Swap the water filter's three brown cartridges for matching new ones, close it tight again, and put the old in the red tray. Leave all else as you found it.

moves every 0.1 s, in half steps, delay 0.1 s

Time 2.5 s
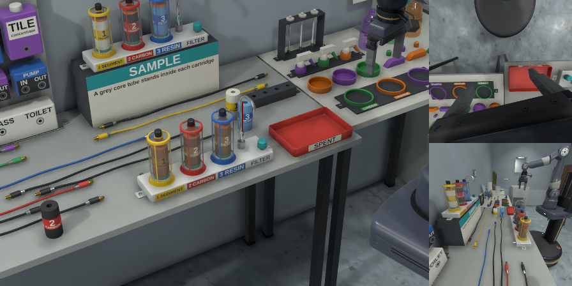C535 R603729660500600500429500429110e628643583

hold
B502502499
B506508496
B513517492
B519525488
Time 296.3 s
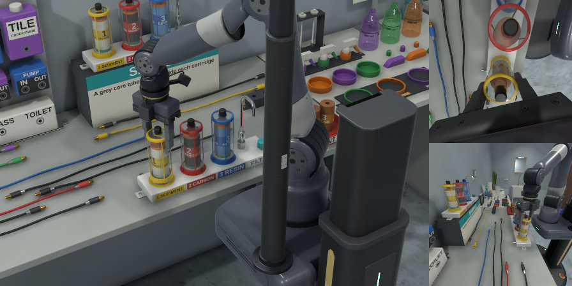C535 R459753609501600500574499432056e524645585

R496500500502616501500
R496500500502616501500
R496500500502618501500
R496500502502618501500
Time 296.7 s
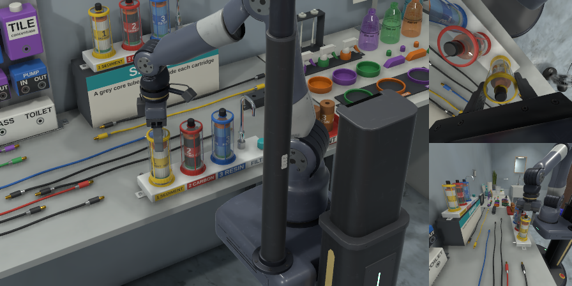C535 R459753609500600499495499400056e524645585

R496500502502616501500
R496500502501616498500
R496500502501618498500
R496500502501616498500
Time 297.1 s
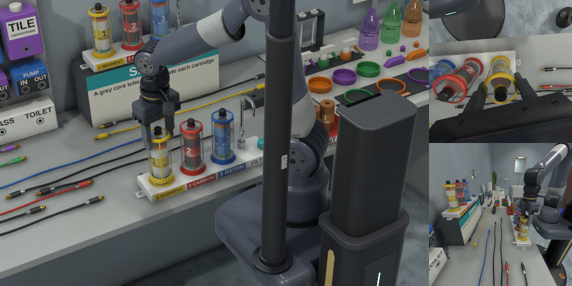C535 R459753609500600499419500441056e524645585

R496500502500618500500
R498500503500618500500
R498500503500616500500
R498500503500618500500
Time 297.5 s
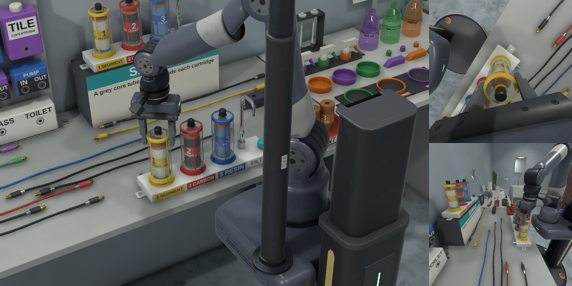C535 R459753609500600499403500525056e524645585

R499500502500618500500
R499500502500618500500
R499500502500612500500
R499500502500598500500
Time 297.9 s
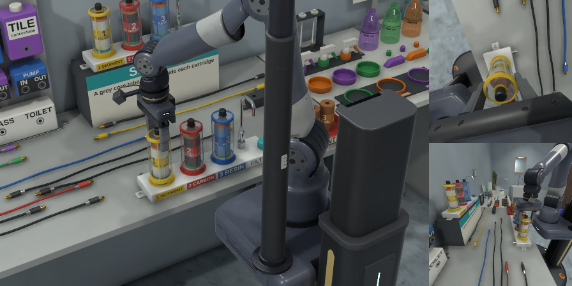C535 R459754609500600500458500591056e524645585

R499500502500576500511
R500500500500542500500
R502500501500514500500
hold
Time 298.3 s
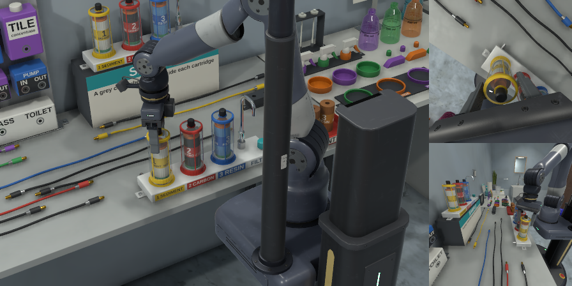C535 R458754609500600500512500599067e524645585

R502498501500496500500
R503498499500472500500
R503500499500444500500
R502500501500416500500
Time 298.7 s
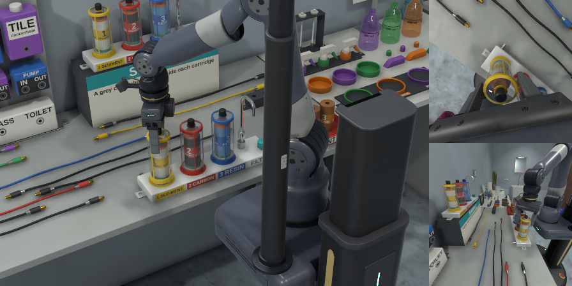C535 R459754609500600500504500600067e524645585

R502500501500398500500
R502498501500392500500
R500498500500388500500
R500498500500388500500
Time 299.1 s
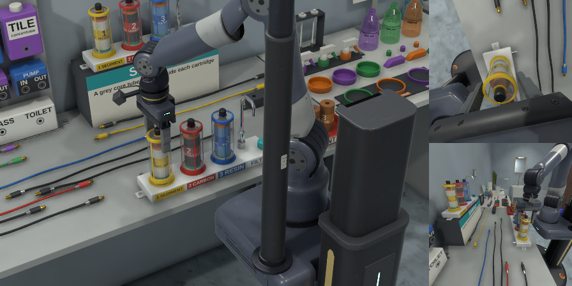C535 R459754609500600500437500578067e524645585

R503500499498388499500
R503500499498388499500
R502500501500390500500
R502498501500390500500
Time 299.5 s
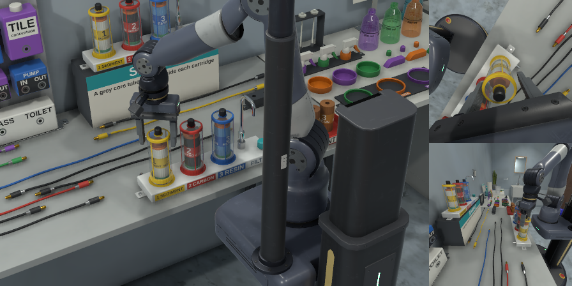C535 R459754609500600499400500504067e523645585

R503498499500388500500
R502500501500388500500
R502500501500388500500
R502500501500390500500
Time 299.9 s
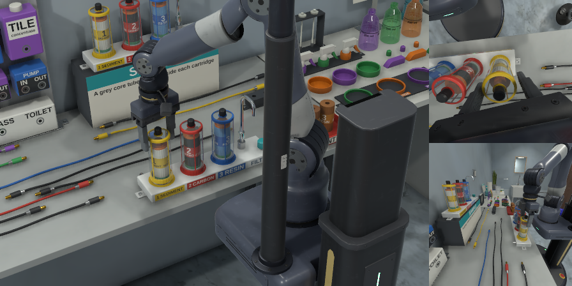C535 R459754609500600500431500427067e523645585

R502498501500390500500
R502498501500388500500
R503500499500388500500
R503500499500390500500
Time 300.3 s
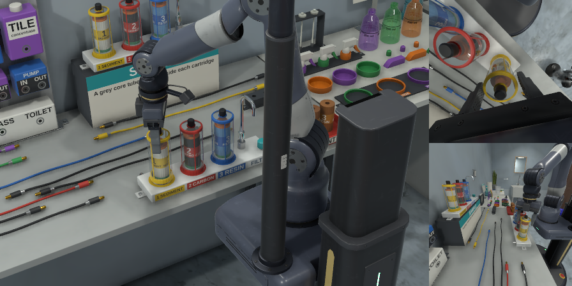C535 R459754609500600500509500400067e523645585

R502498501500392500500
R500498500500406500500
R500500500500430500460
R502500501500460500460
